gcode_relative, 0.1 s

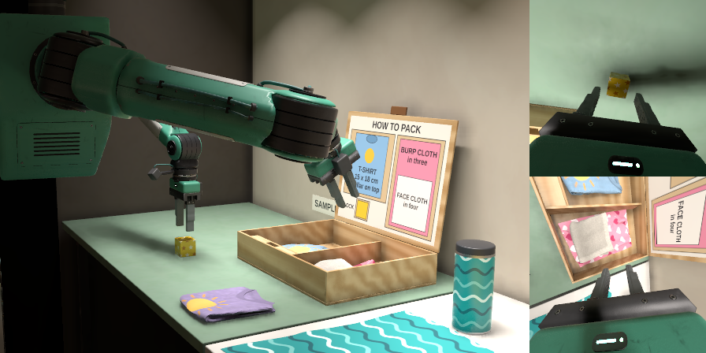R 654 -159 220, 48 13 -87, 86 11 49, 30. L 410 284 85, -1 -1 -100, -9 100 -1, 64. Base. Camera -74 -1432 493, 38 91 -15, 92 -39 0

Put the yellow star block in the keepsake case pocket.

T2 G91 G1 X-0.4 Y-0.9 Z-6.5 A0.0 B0.0 C-0.6 S60.4
